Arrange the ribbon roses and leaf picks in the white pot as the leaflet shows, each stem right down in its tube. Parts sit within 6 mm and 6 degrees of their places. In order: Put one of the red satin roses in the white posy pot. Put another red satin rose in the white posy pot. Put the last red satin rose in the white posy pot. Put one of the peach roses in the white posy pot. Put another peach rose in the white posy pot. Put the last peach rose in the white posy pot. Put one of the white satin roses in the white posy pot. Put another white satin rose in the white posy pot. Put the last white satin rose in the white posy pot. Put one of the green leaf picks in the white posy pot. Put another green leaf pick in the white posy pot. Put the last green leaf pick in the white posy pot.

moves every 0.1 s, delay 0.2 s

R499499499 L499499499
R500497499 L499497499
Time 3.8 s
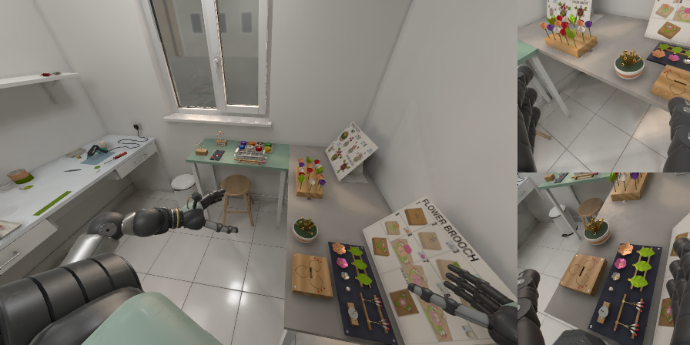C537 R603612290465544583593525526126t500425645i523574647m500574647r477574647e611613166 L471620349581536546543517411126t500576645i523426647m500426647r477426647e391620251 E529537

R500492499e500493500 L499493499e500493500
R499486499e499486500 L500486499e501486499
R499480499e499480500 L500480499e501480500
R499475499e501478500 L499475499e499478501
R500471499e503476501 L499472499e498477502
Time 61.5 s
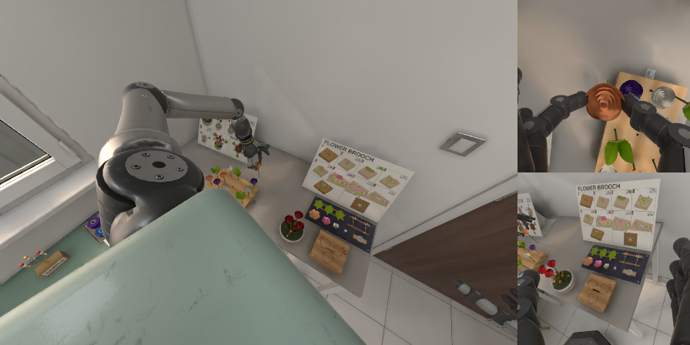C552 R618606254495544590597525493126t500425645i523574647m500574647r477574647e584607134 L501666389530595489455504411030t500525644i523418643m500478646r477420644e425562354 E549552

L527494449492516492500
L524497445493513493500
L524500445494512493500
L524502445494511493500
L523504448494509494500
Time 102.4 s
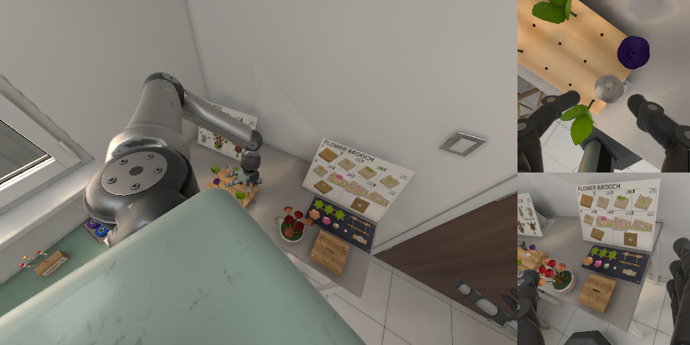C552 R618606254495544590597525493126t500425645i523574647m500574647r477574647e584607135 L486679368488597521599513495047t500533644i523397629m500469647r477402633e438559359 E549552

L500517499t500494500m500506500
L498512499t500491500m500509500
L498505499
L499501499t500497500i500501501m500505499r500496497
Lt500495499i500505504m500511497r500499499
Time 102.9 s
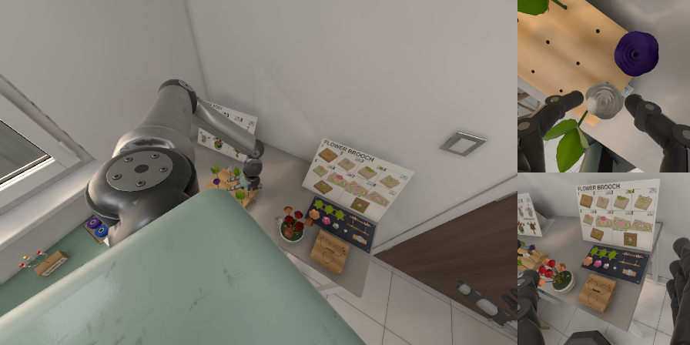C552 R618606254495544590597525493126t500425645i523574647m500574647r477574647e583607134 L486688368486597520599515495040t500530644i523397629m500472647r477402633e444564360 E549552

Lt500491497i500506505m500517494r500503502
Li500506505m500515495r500506505
Lt500489497i500506505m500516495r500506505
L499496499t500490498i500506505m500513497r500507505
L500488499t500494499i500507505m500508498
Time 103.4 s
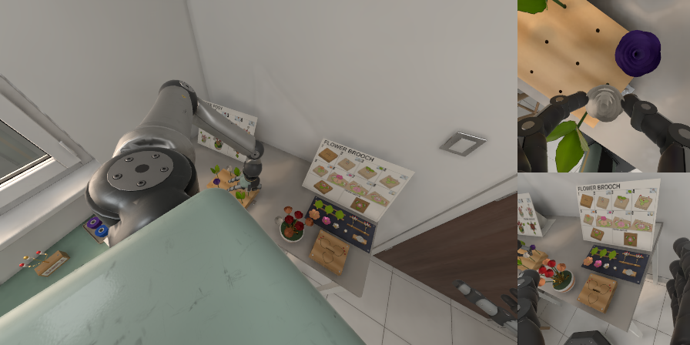C552 R618606254495544590597525493126t500425645i523574647m500574647r477574647e583607135 L486689368486597520599515495031t500526644i523403634m500477646r477404634e444564361 E549552

L501479499t500496499m500506498r500503502
L502471499i500501501m500507498r500502501
L508468497499502501500i500501501r500502501
L524471491495506502500t500494499m500509498
L540475486492510504500t500493498i500501500m500511497r500503502
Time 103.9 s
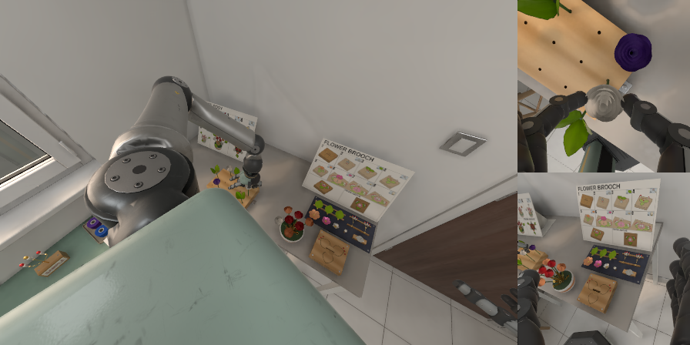C552 R618606254495544590597525493126t500425645i523574647m500574647r477574647e583607135 L486681368487597520599515495032t500526645i523410639m500476646r477411639e441561360 E549552

L550482482489514505500t500492498m500512497r500505502
L555487480487517505500t500493498m500511497r500505503
L555491479485519504500t500495499m500507499
L556492478484520503500i500495497r500502501
L553495477484519503500i500494496r500500499e563495493
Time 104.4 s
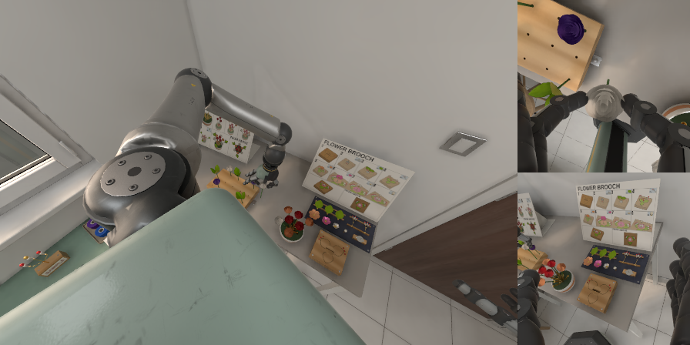C552 R618606254495544590597525493126t500425645i523574647m500574647r477574647e583607135 L508669361483598507594518472032t500526645i523414642m500477646r477417643e459558363 E549552

L555497477484519501500i500494496r500499499e567493489
L556498478485518500500
L551501479488515500500
L544502480491511499500
L529506483494507499500
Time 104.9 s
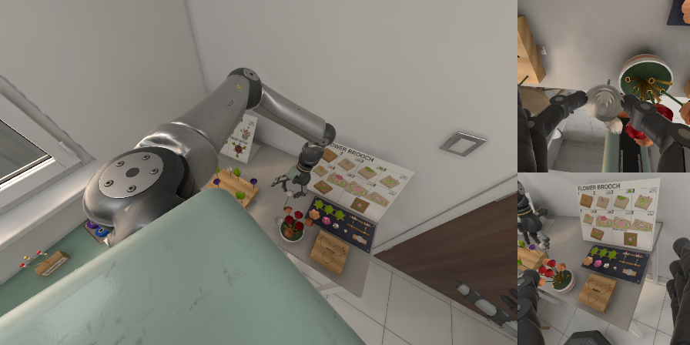C552 R618606254495544590597525493126t500425645i523574647m500574647r477574647e583607135 L538667348478596485577508437032t500526645i523411640m500476647r477417643e492557359 E549552

L513508488497503499500
L502509493
hold
hold
L499499500
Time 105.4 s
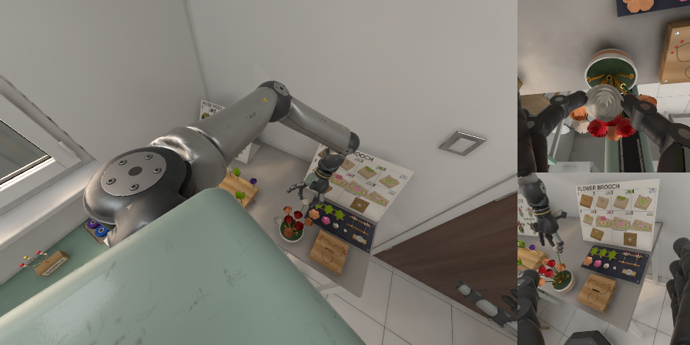C552 R617606254495544590597525493126t500425645i523574647m500574647r477574647e582607135 L552671340476595478569501428032t500526645i523411640m500476647r477416642e507561352 E549552

hold
L498500499
L496503498
L495505496
L496505496
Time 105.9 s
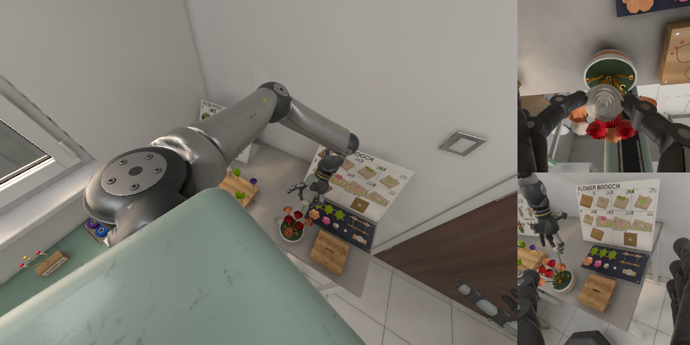C552 R617606254495544590597525493126t500425645i523574647m500574647r477574647e583607135 L552671340476595478569501428032t500526645i523411640m500476647r477416642e507561352 E549552

L496506497
L496507496
L496508495
L496509495
L495510495
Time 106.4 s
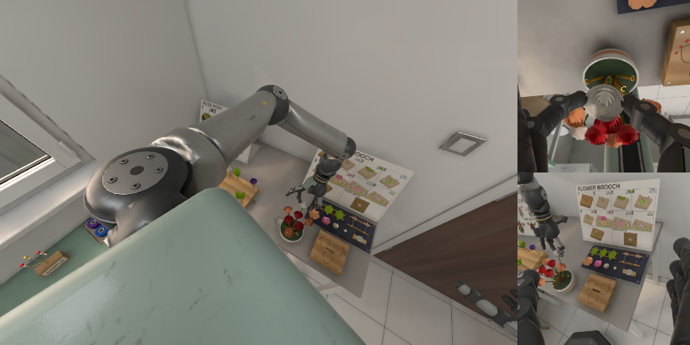C552 R618606254495544590597525493126t500425645i523574647m500574647r477574647e583607135 L550675338476595478569501428032t500526645i523411640m500476647r477416642e506564352 E549552

L495509495
L495507496
L496506497
L497504498
hold
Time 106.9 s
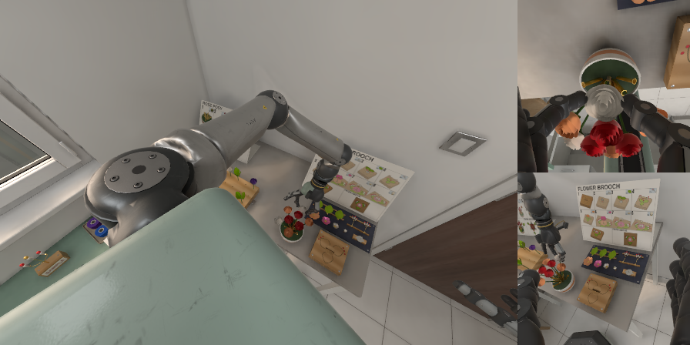C552 R618606254495544590597525493126t500425645i523574647m500574647r477574647e583607135 L549680336476595478569501428032t500526645i523411640m500476647r477416642e506567352 E549552

hold
L498500499t500497499m500506498r500499500
Lt500499499i500499499m500503499r500499500
Lt500501500i500499500m500499500r500501500
Lr500501500
Lt500501500i500499499m500499500
Lt500501500m500499500
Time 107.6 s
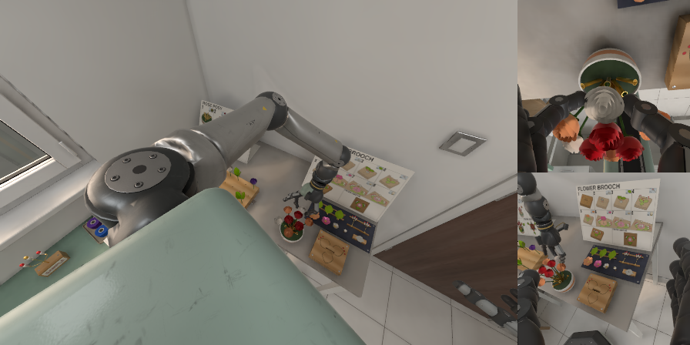C552 R618606254495544590597525493126t500425645i523574647m500574647r477574647e583607135 L548681335476595478569501428033t500527644i523412640m500476647r477417643e506567352 E549552

Lt500503500i500501501m500498500
Lt500505500i500498499m500494500r500495498
Li500492494r500489493
Lm500496500r500487491
Li500495496r500489492
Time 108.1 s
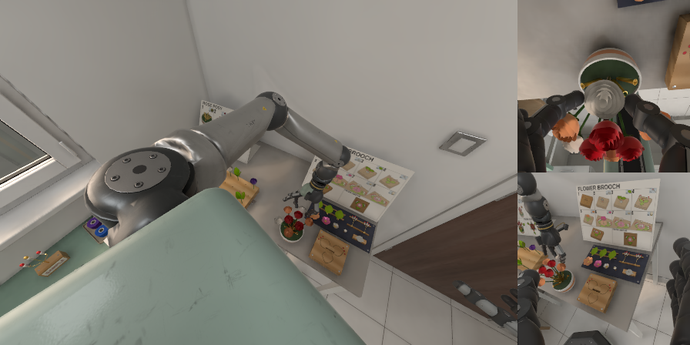C552 R618606254495544590597525493126t500425645i523574647m500574647r477574647e583607135 L548681335476595478569501428041t500530645i523410639m500472647r477413641e506568352 E549552

L501493503i500496497r500491493
L503486507i500490492m500499500r500494495
L497481515501498500500t500502501
L486480522502495501500
L471483530505488503500t500501500r500499499
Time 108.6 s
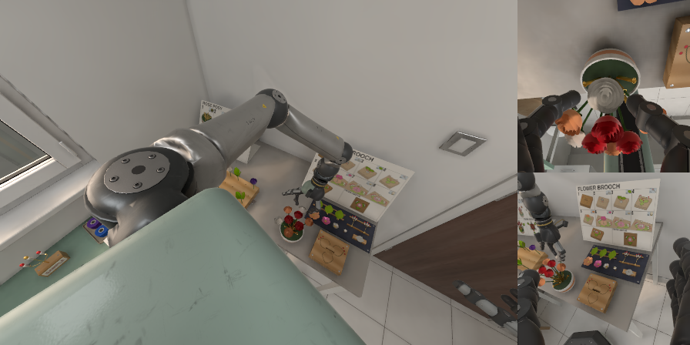C552 R618606254495544590597525493126t500425645i523574647m500574647r477574647e583607135 L549678336476595478569501428045t500532645i523404635m500469647r477400631e506566352 E549552

L458488535507481504500
L449493537509476504500
L448496536510473505500
L448497535511471505500
L451498532511471505500e461496507
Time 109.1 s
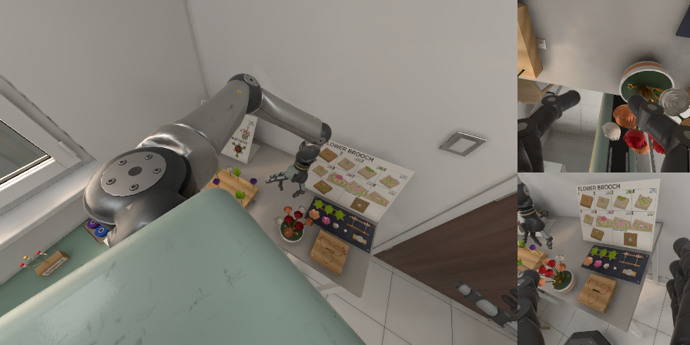C552 R617606254495544590597525493126t500425645i523574647m500574647r477574647e583607134 L533671353477596482585511449047t500533645i523399630m500469647r477398629e489560360 E549552

L451500532512469505500e461496504
L452501531512469504500e462497502
L451501531512469503500
L451501531512469503500
L449502531511469502500
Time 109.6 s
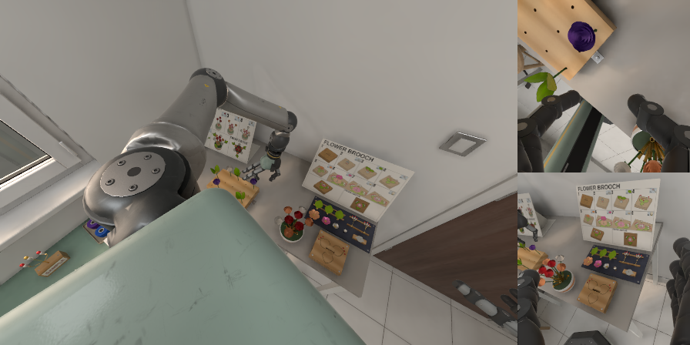C552 R618606254495544590597525493126t500425645i523574647m500574647r477574647e583607135 L504671373477597490596524513047t500533645i523398630m500469647r477398629e465558364 E549552

L448503532511470502500
L447504532511471501500
L448505532511473501500
L452506529509477501500
L457506526507481500500
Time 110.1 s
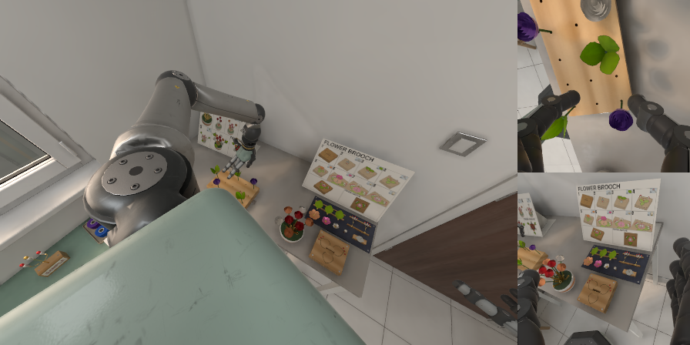C552 R618606254495544590597525493126t500425645i523574647m500574647r477574647e583607134 L477673390477597497572519567047t500533645i523398630m500469647r477398629e445559361 E549552

L467506520505488500500
L479506512
L490504505
hold
hold
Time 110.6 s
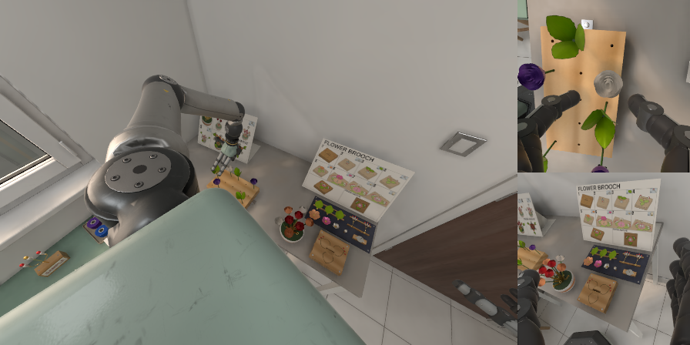C552 R618606254495544590597524493126t500425645i523574647m500574647r477574647e584607134 L460676402477597500554512583047t500533645i523398630m500469647r477398629e437560359 E549552

hold
L500507500499500499500
L499516501e513506504
L500521501498500499500e517508504
L500520500t500498500m500502500
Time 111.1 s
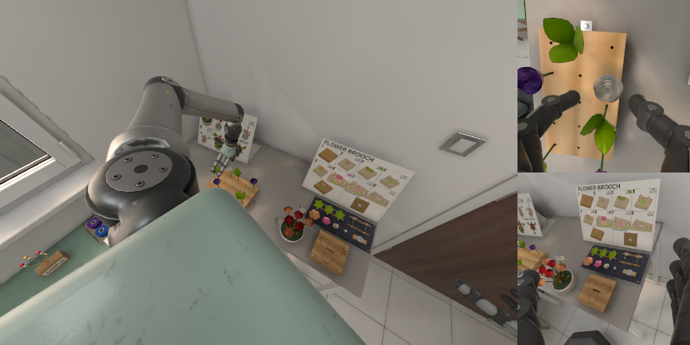C552 R618606254495544590597524493126t500425645i523574647m500574647r477574647e584607135 L459679402478597500554513583047t500533645i523398630m500469647r477398629e437561359 E549552

L499517499t500495500m500506500
L500513498t500492500m500509500
L500507498t500489500m500506500
L500502498t500495500m500506500
L500500499t500500499m500502499
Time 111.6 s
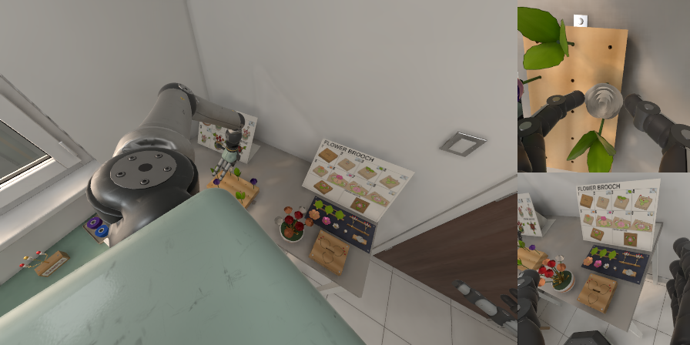C552 R618606254495544590597525493126t500425645i523574647m500574647r477574647e583607134 L458689402478598498554514583036t500528645i523398630m500475647r477398629e443566360 E549552

Lt500498499i500500499m500510497r500502502
Lt500493498i500503503m500515495r500505504
L499499499t500489497i500506505m500517494r500506505
Li500507505m500515495r500506505
Lt500489497i500507505m500515495r500506505
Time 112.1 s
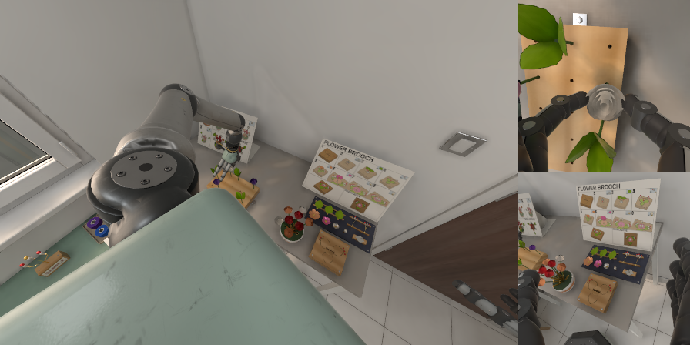C552 R618606254495544590597525493126t500425645i523574647m500574647r477574647e583607134 L459689402478598498554514583031t500526645i523401633m500478646r477401632e444566360 E549552

Li500507505r500507505
L499498499i500507504r500507505
Li500507504r500507504
Li500505503r500507504
Li500506503r500507504
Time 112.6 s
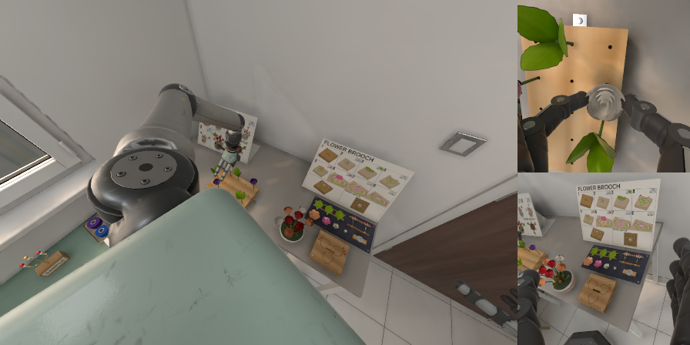C552 R618606254495544590597525493126t500425645i523574647m500574647r477574647e583607134 L458689402478598498554514583030t500526645i523412640m500478646r477410639e443566360 E549552

Lr500507504
L500494499
L500485499i500504502r500504502
L500475500
L499468500
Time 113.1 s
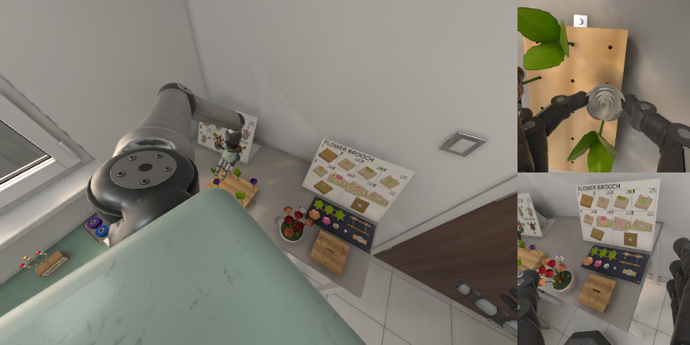C552 R618606254495544590597525493126t500425645i523574647m500574647r477574647e583607134 L458687402478598498554514583030t500526645i523419644m500478646r477419644e443566360 E549552

L499463500
L500462500r500502501
L504459495
L512454486
L520453475500498501500
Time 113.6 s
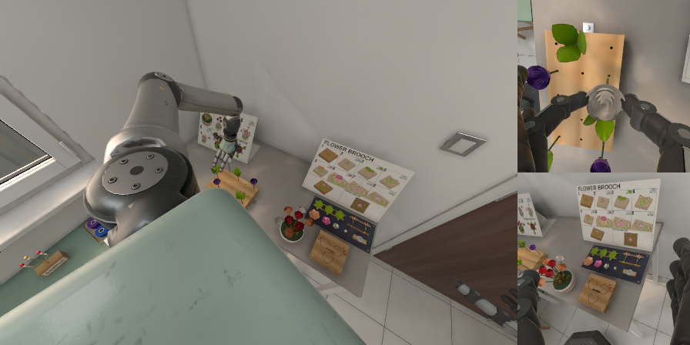C552 R618606254495544590597525493126t500425645i523574647m500574647r477574647e584607134 L459670403478598499554513583030t500526645i523422645m500478646r477421645e435558358 E549552

L527457465502494501500
Re501500500 L532465460503490500500e498485499
Re501500500 L533473458505486500500e506479503
L533478458506483500500e512477504
L534481455506479500500e517477506
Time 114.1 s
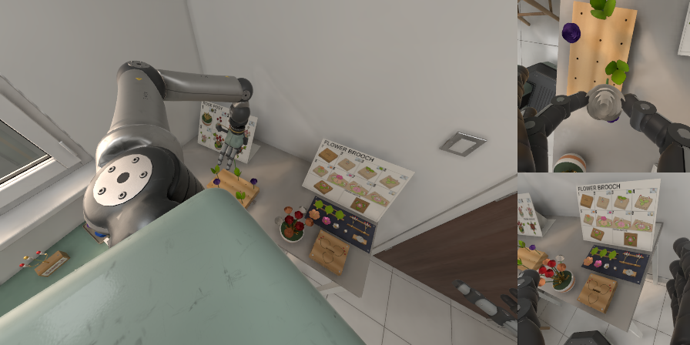C552 R618606254495544590597524493126t500425645i523574647m500574647r477574647e584607135 L472648388479598500545509589030t500526645i523422645m500478646r477422645e428551356 E549552

L536483452507477499500e525480508
L537485450508475499500e533484510
L539488449509474498500e540485511
L540491449509473497500e551479509
L540493449509472497500e560474506
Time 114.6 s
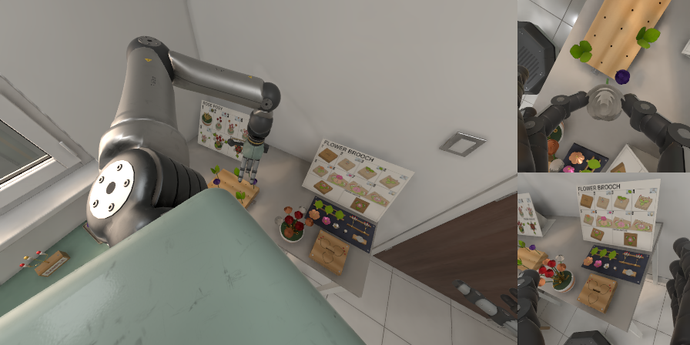C552 R618606254495544590597525493126t500425645i523574647m500574647r477574647e584607135 L491639363478597507506494600030t500526645i523422645m500478646r477422645e438541359 E549552

L539495450509472497500e569473500
L539497449509472496500e574477494
L539499449509472495500e576483487
L539502450509472495500e577486479
L539504450509473495500e577494473
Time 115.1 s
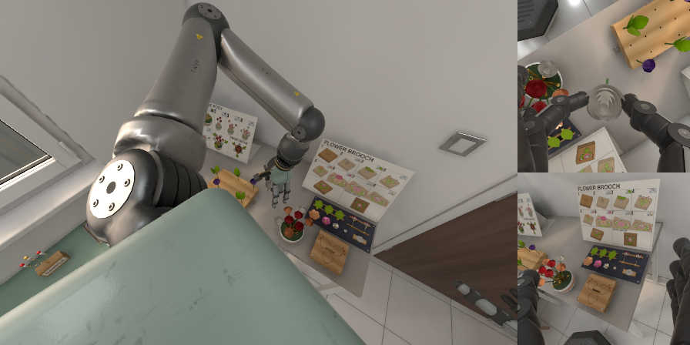C552 R618606254495544590597525493126t500425645i523574647m500574647r477574647e583607135 L513636337479597515456477587030t500526645i523422645m500478646r477422645e472528360 E549552

L539506451509474494500e573494465
L539511451508475494500e569499459
L538515454508476494500e560511461
L537522456507478494500e553524463
L535530462506481494500e545537466
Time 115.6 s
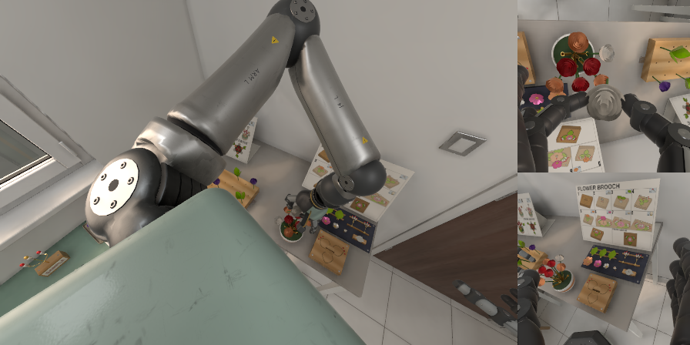C552 R618606254495544590597525493126t500425645i523574647m500574647r477574647e583607135 L534640311479595522419471551030t500526645i523422645m500478646r477422645e513524343 E549552

L529542472505484494500
L519548485504488496500
L507545500502494497500
L499538509
L495528512500500499500
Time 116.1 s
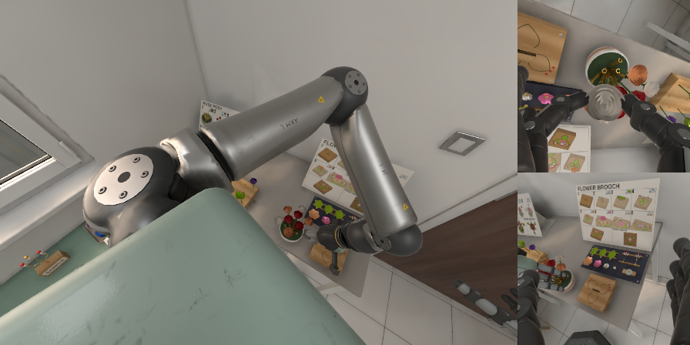C552 R617606254495544590597525493126t500425645i523574647m500574647r477574647e583607135 L550660296479594526406474521030t500526645i523422645m500478646r477422645e535543326 E549552

L495516509
L496507504
hold
hold
hold
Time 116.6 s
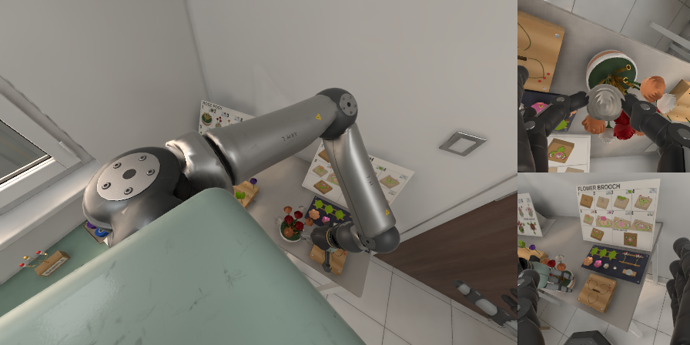C552 R617606254495544590597525493126t500425645i523574647m500574647r477574647e583607135 L549671299480594526406475521030t500526645i523422645m500478646r477422645e536553326 E549552

hold
hold
L498500502
L498500502
hold
hold
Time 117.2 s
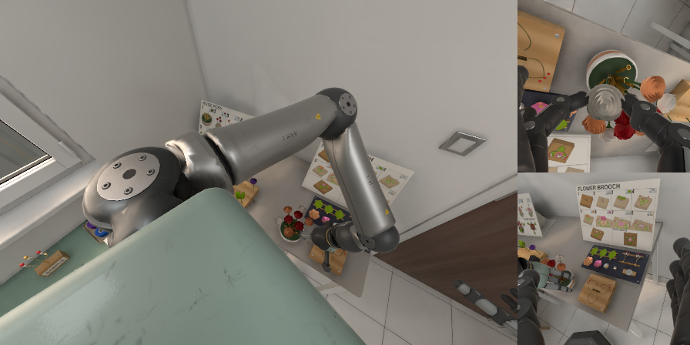C552 R617606254495544590597525493126t500425645i523574647m500574647r477574647e583607135 L549671300480595526406475521030t500526645i523422645m500478646r477422645e536553327 E549552

L498502502501500500500
L497504505
L497506505501500500500e502501497
L497506504e502501497
L497506504e500504500
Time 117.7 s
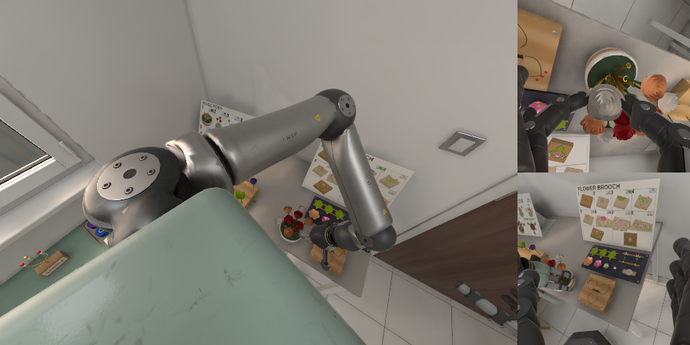C552 R617606254495544590597525493126t500425645i523574647m500574647r477574647e583607135 L548672301480594527406474520030t500526645i523422645m500478646r477422645e535554327 E549552

L496507505
L496509506
L496510506
L496510506
L496508504
